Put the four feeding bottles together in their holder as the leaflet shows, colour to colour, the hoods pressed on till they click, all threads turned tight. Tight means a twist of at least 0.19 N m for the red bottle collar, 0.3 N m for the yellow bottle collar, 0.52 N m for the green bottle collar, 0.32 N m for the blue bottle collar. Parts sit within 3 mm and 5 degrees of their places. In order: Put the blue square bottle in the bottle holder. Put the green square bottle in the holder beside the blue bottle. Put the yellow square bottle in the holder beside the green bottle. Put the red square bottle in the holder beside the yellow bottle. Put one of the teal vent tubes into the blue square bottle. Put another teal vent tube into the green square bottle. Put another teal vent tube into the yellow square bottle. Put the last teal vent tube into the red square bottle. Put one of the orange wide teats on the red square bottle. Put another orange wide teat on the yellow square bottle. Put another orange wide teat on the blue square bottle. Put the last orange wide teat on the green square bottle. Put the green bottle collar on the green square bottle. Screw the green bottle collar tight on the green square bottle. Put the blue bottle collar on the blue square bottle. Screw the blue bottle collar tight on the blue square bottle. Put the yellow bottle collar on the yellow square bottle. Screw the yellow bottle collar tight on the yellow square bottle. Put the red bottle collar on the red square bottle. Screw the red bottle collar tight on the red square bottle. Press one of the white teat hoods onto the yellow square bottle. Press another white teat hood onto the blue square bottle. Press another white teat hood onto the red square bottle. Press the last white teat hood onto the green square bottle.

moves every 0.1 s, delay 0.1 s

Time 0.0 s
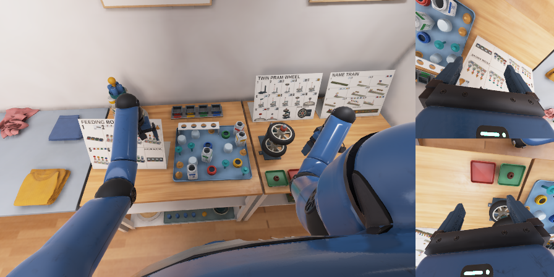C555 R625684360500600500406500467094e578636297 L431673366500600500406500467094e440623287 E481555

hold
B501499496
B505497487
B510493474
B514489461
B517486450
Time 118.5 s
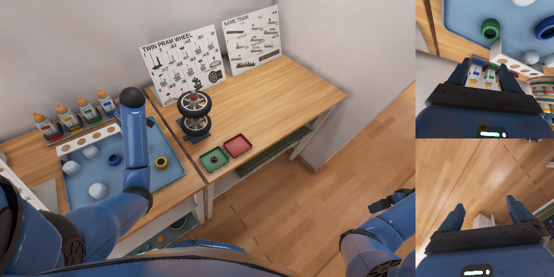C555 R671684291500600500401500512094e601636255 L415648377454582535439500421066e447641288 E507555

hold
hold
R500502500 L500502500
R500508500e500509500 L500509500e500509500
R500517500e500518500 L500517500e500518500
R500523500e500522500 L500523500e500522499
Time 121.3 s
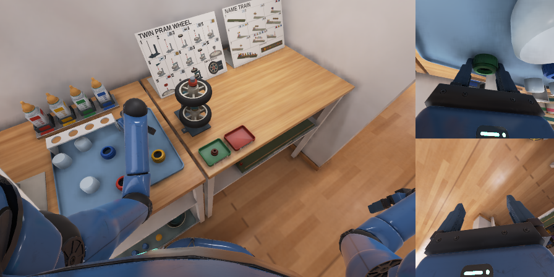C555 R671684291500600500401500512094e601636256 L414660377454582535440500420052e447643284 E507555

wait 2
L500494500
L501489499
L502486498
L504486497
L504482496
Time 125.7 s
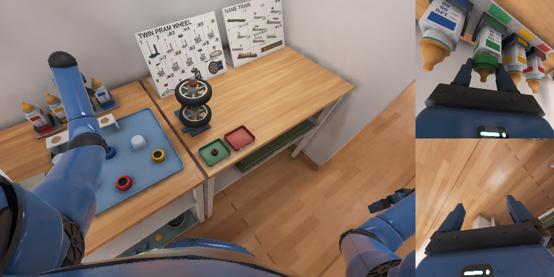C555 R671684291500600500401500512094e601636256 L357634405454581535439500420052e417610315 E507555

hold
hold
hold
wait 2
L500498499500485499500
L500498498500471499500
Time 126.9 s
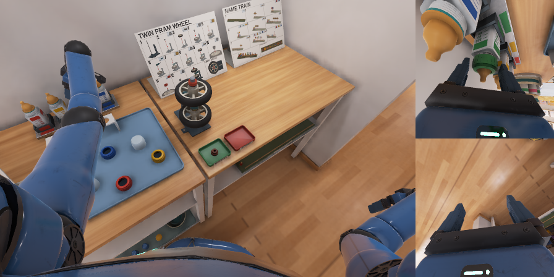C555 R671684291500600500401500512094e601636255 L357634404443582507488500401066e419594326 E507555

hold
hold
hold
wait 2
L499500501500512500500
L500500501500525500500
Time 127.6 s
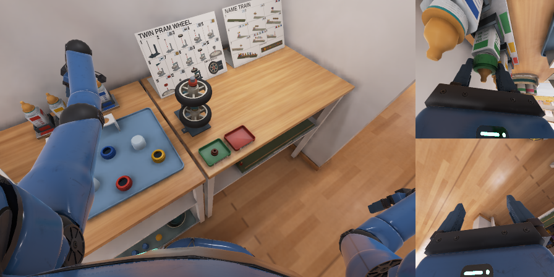C555 R671684291500600500401500512094e601636255 L357634404443582505491500400053e419592327 E507555

L500500501500535500500
L501500502500543500500
L501500501500547500500
L502500501500548500500
L502500501500548500500
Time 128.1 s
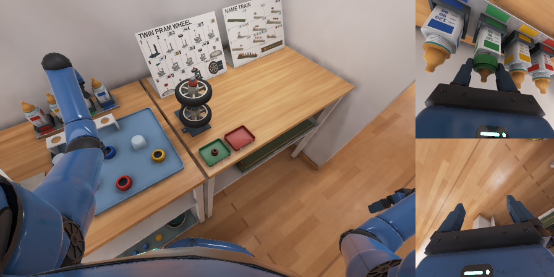C555 R671684291500600500401500512094e601636256 L357634405463582544424500435053e416611314 E507555

L503500501499548500500
L503500501499547500500
L503500500500545499511
L503500499500534499500
L502500499500521500500
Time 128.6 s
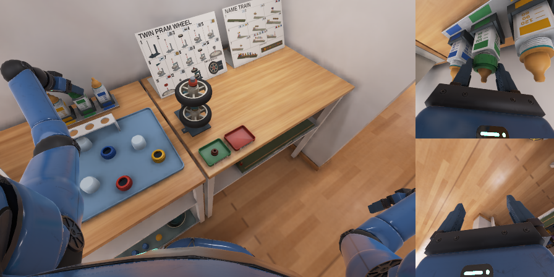C555 R671684291500600500401500512094e601636256 L358634406510582557401500516053e402605310 E507555

L502500499499510500500
hold
L500498500500500500500
hold
hold
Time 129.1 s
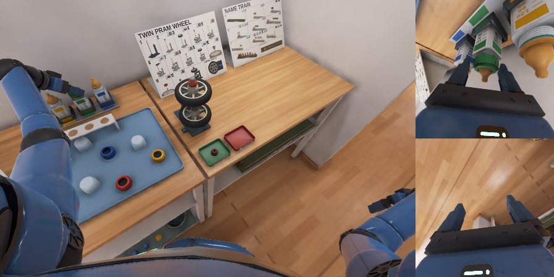C555 R671684291500600500401500512094e601636255 L359634405517582555404500529064e398598311 E507555

hold
L500500500
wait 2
L499500500500489500500
L498500500500476500500
L499500500500464500500
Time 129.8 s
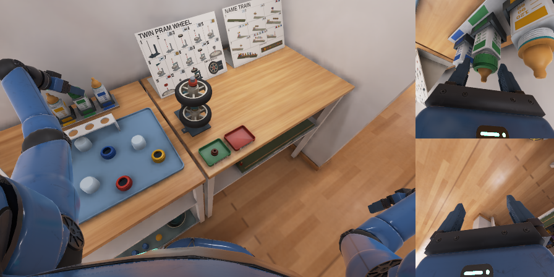C555 R671684291500600500401500512094e601636256 L358634405513582556403500523064e399601311 E507555

L499500500500457500500
L499500500500454500500
L498500499500452500500
L497500499500452500500
L498500499500453500500
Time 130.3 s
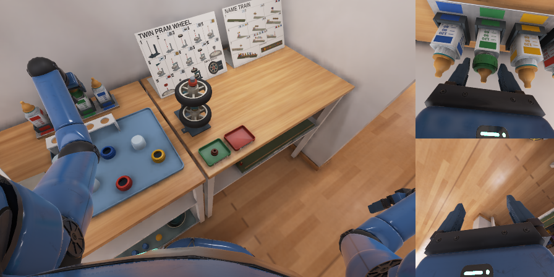C555 R671684291500600500401500512094e601636256 L358635405470582548416501446064e413613311 E507555

L499499498499454501500
L499499498499456501479
L500498498500466501500
L500499498500478500500
L500500499500489500500
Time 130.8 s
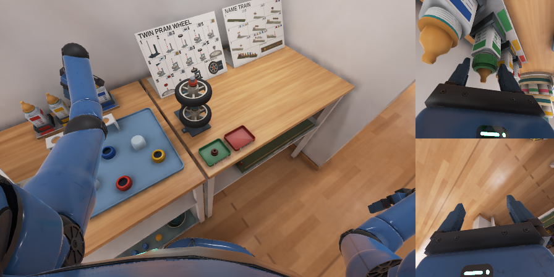C555 R671684291500600500401500512094e601636255 L357635405444582514476500403064e419597324 E507555

L500499499500496500500
hold
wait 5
L500499499
hold
hold
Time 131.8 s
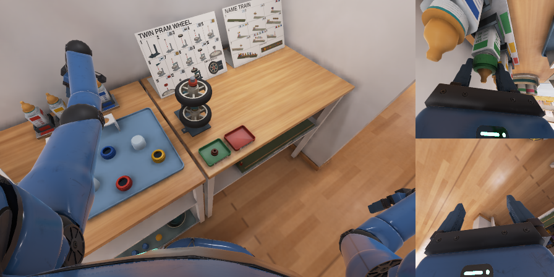C555 R671684291500600500401500512094e601636255 L357634404443582506491501400053e419592326 E507555

L500499500500511500500
L500499500500524500500
L500500501500536500500
L501500501499544500500
L501500501499547500500
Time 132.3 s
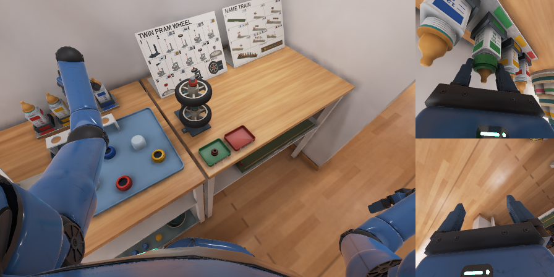C555 R671684291500600500401500512094e601636255 L357634405448582524459501409053e418605319 E507555

L502500501499547500500
L502500501500547500500
L503500500500548500500
L503500500499548500500
L503500500499546499512
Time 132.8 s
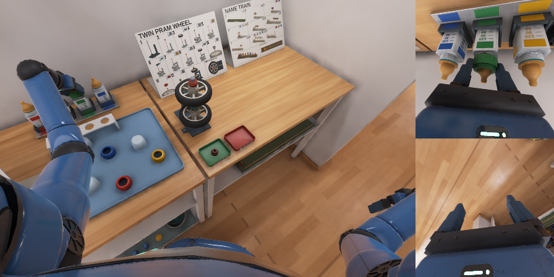C555 R671684291500600500401500512094e601636256 L358635405491582557401500484053e408612309 E507555

L502499499500534499500
L502499499500521499500
L502499499499510500500
hold
L500500500500500500500
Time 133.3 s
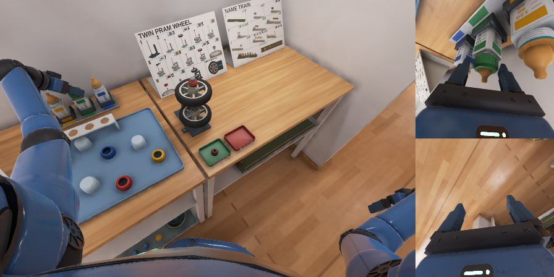C555 R671684291500600500401500512094e601636256 L359634405517582555404500529065e398599311 E507555

hold
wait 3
L500499500
hold
hold
L499500501
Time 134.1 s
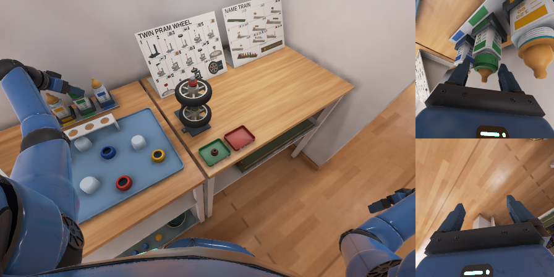C555 R671684291500600500401500512094e601636255 L359634405517582555404500529065e398598311 E507555

hold
L500500500
hold
hold
L500500500500489500500
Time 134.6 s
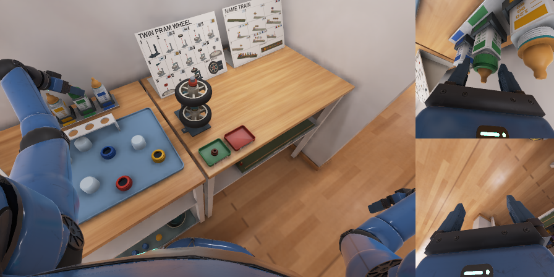C555 R671684291500600500401500512094e601636255 L359635406517582555404500529065e398598311 E507555

L499500500500476500500
L499500500500464500500
L498499500500456500500
L498500500500453500500
L498500499500453500500
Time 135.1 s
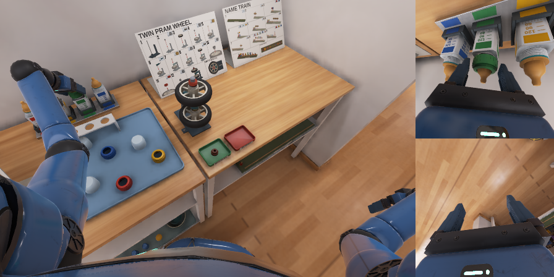C555 R671684291500600500401500512094e601636256 L358635406488582556402501479065e407611309 E507555

L498500499500453500500
L498500499499453500500
L499499499499455501500
L499499498500457501479
L500499498500466500500
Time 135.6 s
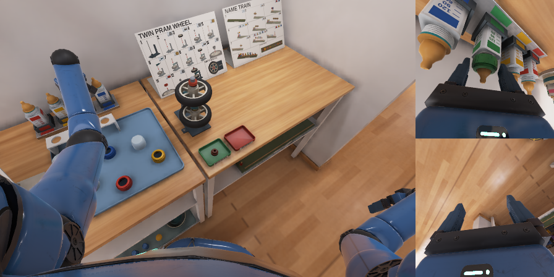C555 R671684291500600500401500512094e601636255 L357635405449582526455501411065e418606319 E507555

L500498498500477500500
L500499499500488500500
L500500499500496500500
L500500499
hold
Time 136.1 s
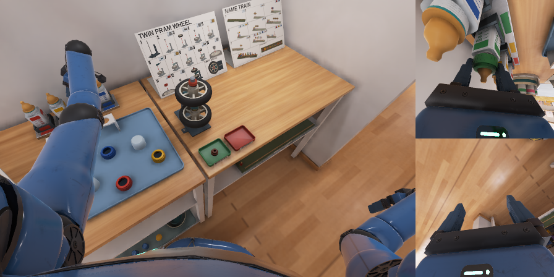C555 R671684291500600500401500512094e601636255 L357635404443582506491501400052e419592327 E507555

hold
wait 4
L500500499
hold
hold
L500501500499511500500
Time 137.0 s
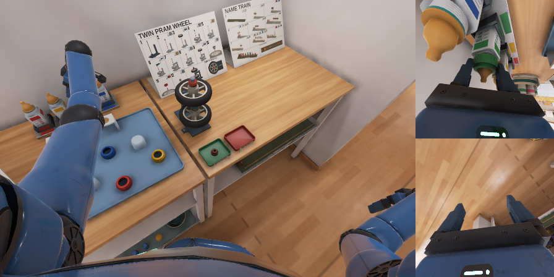C555 R671684291500600500401500512094e601636255 L357635404443582506491501400052e419592326 E507555

L500501501499524500500
L500501501500536499500
L501501501500544499500
L501501501500547500500
L502501501499548500500
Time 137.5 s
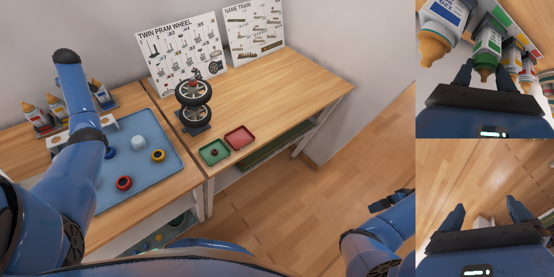C555 R671684291500600500401500512094e601636255 L357635405453582533444501417052e417609316 E507555

L502501501499548500500
L503501500499548500500
L503501499499548500500
L503501499499546500512
L502501499499535500500
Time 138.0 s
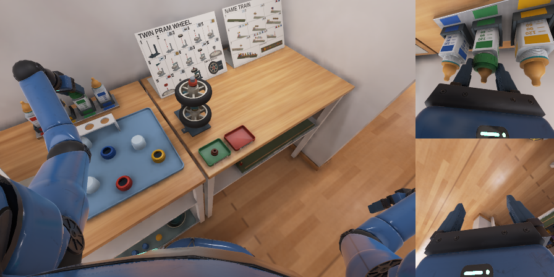C555 R671684291500600500401500512094e601636256 L358635406496582558400500493052e405609309 E507555

L502501498499521500500
L501501498499510500500
L500499500
L500498500500501500500
hold
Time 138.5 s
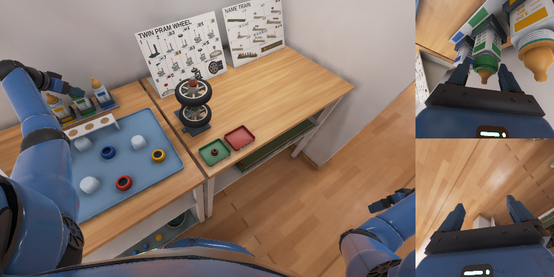C555 R671684291500600500401500512094e601636255 L359635405517582555404500529064e398598311 E507555

hold
hold
L499500501500488500500
L498500501500475500500
L499500500500464500500
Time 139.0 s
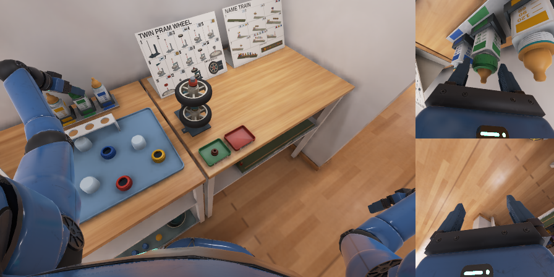C555 R671684291500600500401500512094e601636256 L358635405510582556402501517064e399601311 E507555

L499499500500457500500
L499500500500454500500
L498500499500452500500
L497500499500452501500
L498500499500453501500
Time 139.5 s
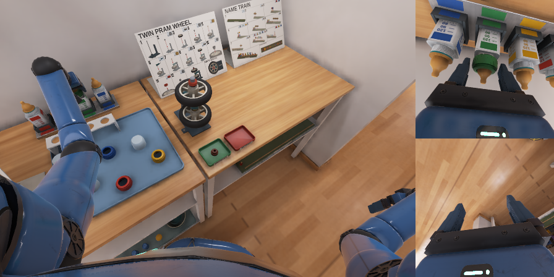C555 R671684291500600500401500512094e601636256 L357635405470582548416501446064e413613311 E507555

L499500498500454500500
L499499498499456500479
L500498498499466501500
L500498498500478500500
L500500499500489500500
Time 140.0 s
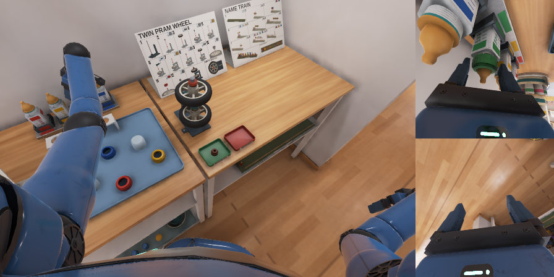C555 R671684291500600499401500512094e601636255 L357635404443582509485500401057e419597324 E507555

L500500499500496500500
hold
hold
hold
hold
L500500500500512500500
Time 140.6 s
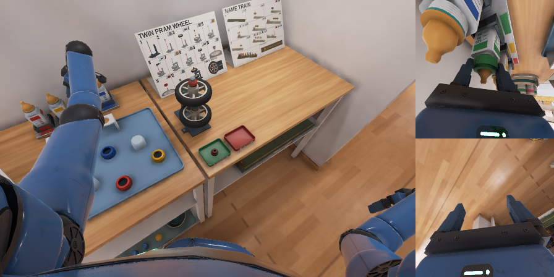C555 R671684291500600500401500512094e601636255 L357635404443582505491501400052e419592326 E507555

L500500501500525500500
L500500501500535499500
L501500501500543499500
L502500501500547500500
L502500502499548501500
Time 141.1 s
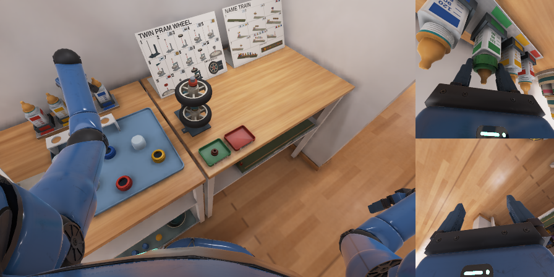C555 R671684291500600500401500512094e601636255 L357635405453582533444501417052e417609316 E507555

L502500502499548500500
L503500501500548500500
L503500500500548500500
L503500500499545500512
L502500499499534499500
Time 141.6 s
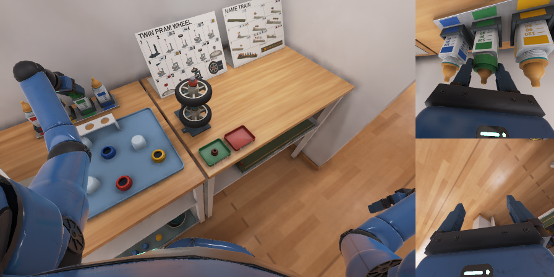C555 R671684291500600500401500512094e601636256 L358635406491582557401500484052e405609309 E507555

L502500499500521499500
L501499499500510500500
hold
hold
hold
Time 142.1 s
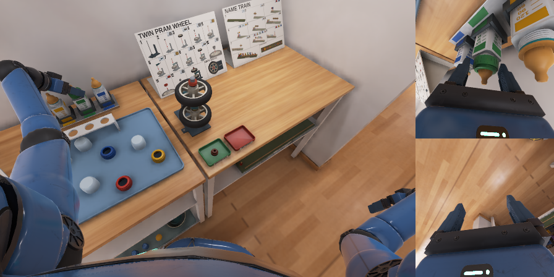C555 R671684291500600500401500512094e601636255 L359635405518582555405501530064e398598311 E507555

hold
hold
L500499501500488500500
L499499501500475500500
L499501500500465500500
L498500500500457500500
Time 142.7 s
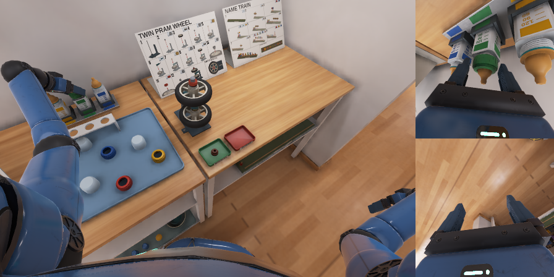C555 R671684291500600500401500512094e601636256 L358635405503582557400501504064e402605310 E507555

L498500500500453500500
L498500499500453500500
L498500499500452500500
L498500498499452501500
L499500498499454501500
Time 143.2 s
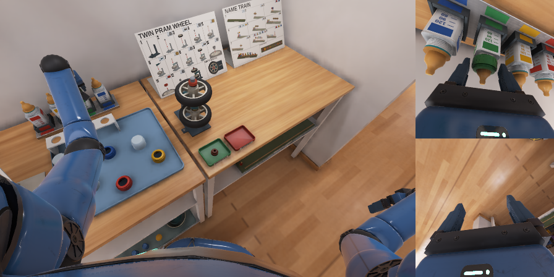C555 R671684291500600500401500512094e601636256 L357635405462582542427501431064e415612313 E507555

L499499498500457500479
L499498498500466500500
L500499498500478500500
L501500499500489500500
L500499500500496500500
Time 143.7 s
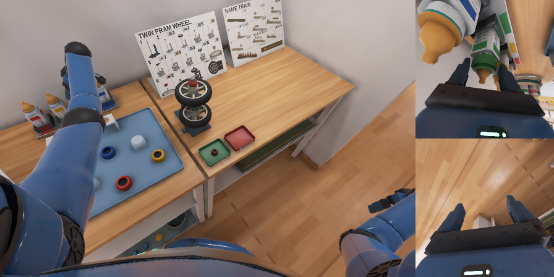C555 R671684291500600500401500512094e601636255 L357635404443582506490501401056e419594325 E507555

hold
hold
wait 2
L500500500500512500500
L500500501500525500500
L501500501500535500500
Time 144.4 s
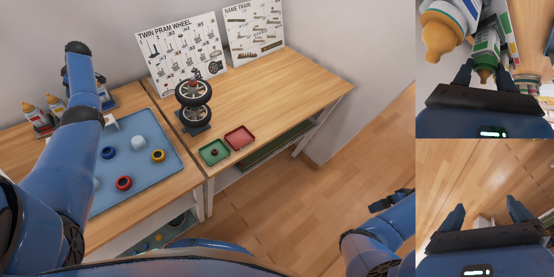C555 R671684291500600500401500512094e601636255 L357635404444582509484500401053e419596325 E507555

L501500501500543500500
L501500501500547500500
L502500501500548500500
L502500501499548500500
L503500501499548500500
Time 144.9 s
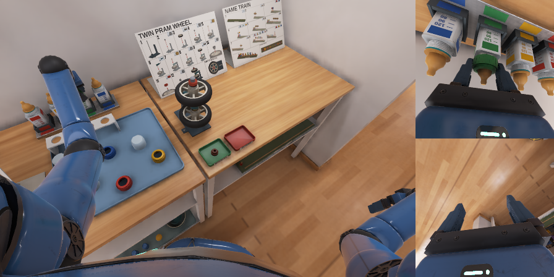C555 R671684291500600500401500512094e601636255 L357635405463582544424501435053e414613311 E507555

L503500500499547500500
L503500499500545499511
L502500499500534499500
L502500499499521500500
L502500499499510500500
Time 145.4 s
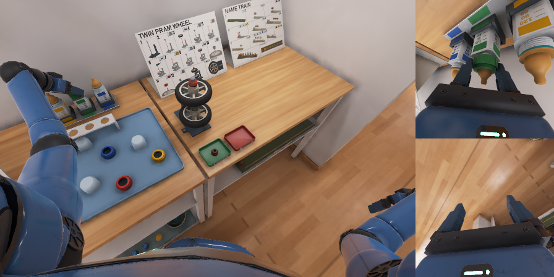C555 R671684291500600500401500512094e601636256 L358635406510581557401500516053e400602310 E507555

hold
hold
L500499500500500500500
hold
hold
L499500500500489500500
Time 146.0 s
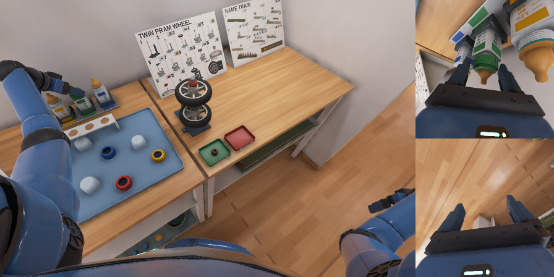C555 R671684291500600500401500512094e601636256 L359635405517582555404500529064e398599311 E507555

L498500500500476500500
L499500500500470500500
L499499500500467500500
L499500500500466500500
L498501500500466500500
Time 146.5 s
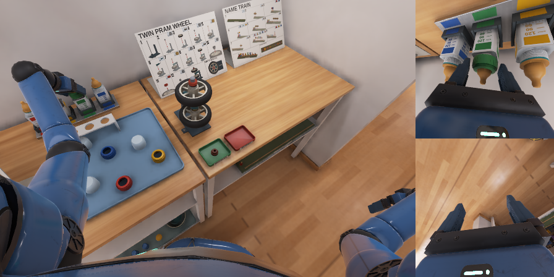C555 R671684291500600500401500512094e601636256 L358635405489582556402501481064e406610309 E507555

L498500500500466500500
L499500499500467500479
L499499499500473500500
L499499499500481500500
L499500499500490500500
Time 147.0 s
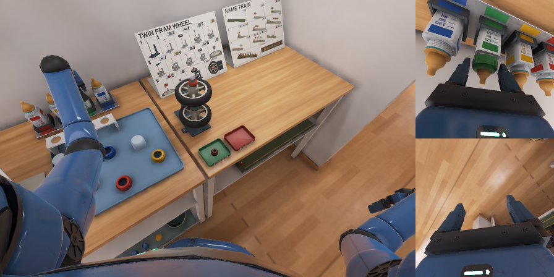C555 R671684291500600500401500512094e601636255 L357635405462582543426501433064e415612313 E507555

hold
L500499500
hold
hold
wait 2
L501500500500512500500
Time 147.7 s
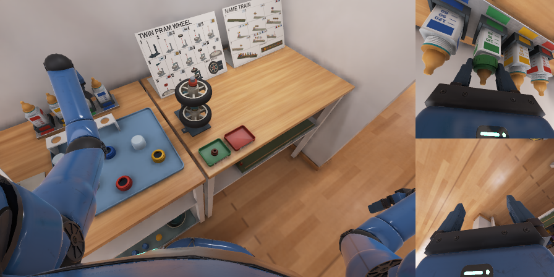C555 R671684291500600500401500512094e601636255 L357635405458582539432501427052e416612314 E507555

L501500501500525500500
L501500501500535500500
L502500500500541500500
L503500500500539499500
L503500500499534500500
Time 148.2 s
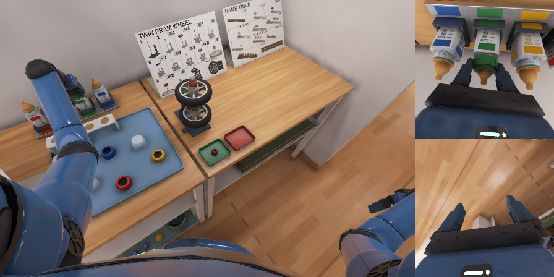C555 R671684291500600500401500512094e601636256 L358636406482582555405500468052e410613309 E507555

L503500500499528500500
L502499499499523499500
L502499499499517499500
L501499499500512500500
L501499499500507500500
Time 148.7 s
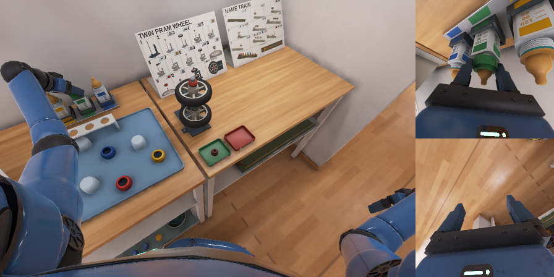C555 R671684291500600500401500512094e601636255 L358636406510582557401500516052e401603310 E507555

hold
hold
L501499499500504499500
L501499499500507499500
L502499499499505499500
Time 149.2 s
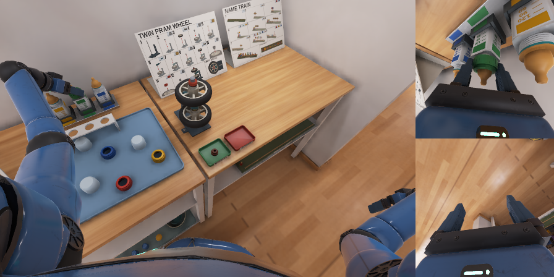C555 R671684291500600500401500512094e601636255 L358636405514582556403499524052e399601311 E507555

hold
hold
L502499499499504499514
hold
hold
hold
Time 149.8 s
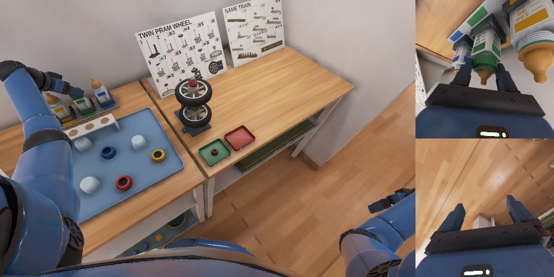C555 R671684291500600500401500512094e601636255 L358636406515582556404500526053e399600311 E507555

L499500499500501500500
L499500499
hold
hold
hold
